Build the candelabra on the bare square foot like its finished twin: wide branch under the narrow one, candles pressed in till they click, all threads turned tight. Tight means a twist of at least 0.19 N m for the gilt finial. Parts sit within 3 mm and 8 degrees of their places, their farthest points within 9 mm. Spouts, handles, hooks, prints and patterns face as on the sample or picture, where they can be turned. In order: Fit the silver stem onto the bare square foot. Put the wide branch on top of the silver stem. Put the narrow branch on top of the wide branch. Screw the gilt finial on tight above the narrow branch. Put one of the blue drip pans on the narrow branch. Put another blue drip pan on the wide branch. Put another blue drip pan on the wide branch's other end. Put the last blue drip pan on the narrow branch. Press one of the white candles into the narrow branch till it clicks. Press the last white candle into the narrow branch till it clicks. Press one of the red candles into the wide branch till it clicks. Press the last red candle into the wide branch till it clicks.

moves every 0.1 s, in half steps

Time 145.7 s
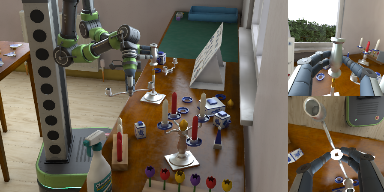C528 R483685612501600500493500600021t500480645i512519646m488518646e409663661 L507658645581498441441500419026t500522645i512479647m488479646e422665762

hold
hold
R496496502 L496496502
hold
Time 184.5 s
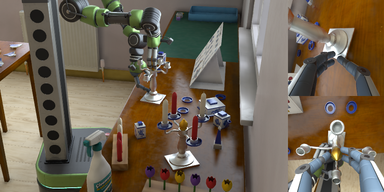C528 R508668644500600500490500400023t500479645i512519646m488520646e425608654 L504705658550570449422562508004t500511645i512490646m488490646e446599734

R501500498502522501500t500509497m500493498
R501500498499594502500t500508498i500492498m500493499
R500500500499626502500t500507498m500493498
R500500500500632500500
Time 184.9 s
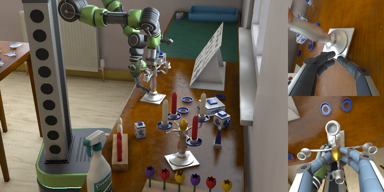C528 R509668644499600500458499409018t500482644i512517646m488518646e420608656 L504705658550570449422562508004t500511645i512490646m488490646e447599734

R500500500501634498500t500508498i500492498
R500500500500628497500
R498500499498622499500
R500500500498586499500t500505499i500495499m500496499
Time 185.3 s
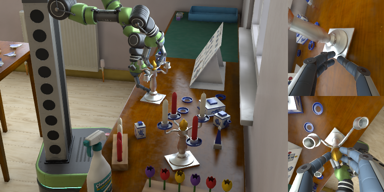C528 R509668644499600501405499468018t500482644i512517647m488517646e409606657 L504705658550570449422562508004t500511645i512490646m488490646e447599734

R499500502498512499500t500501500i500499500m500499500
R499500502498442499500t500499500i500501500m500501500
R499500502500396500500t500498500i500503500m500503500
R499500502500376500500t500498499
